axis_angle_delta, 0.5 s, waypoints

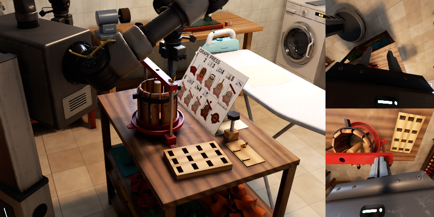R 472 -256 1123, 0 -1 -100, -33 -94 1, 3. L 451 312 1147, 0 0 -100, 96 29 0, 44. Base. Camera -596 -897 1681, 73 47 -50, 54 -84 1

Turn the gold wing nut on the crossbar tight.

right position: 0.4 -0.7 0.0; rotation: 0.00 0.01 1.00 1.8; gripper: 0.6
left position: 0.1 -0.1 0.0; rotation: 0.35 0.94 0.02 0.1
base: 0.0 0.0 0.0
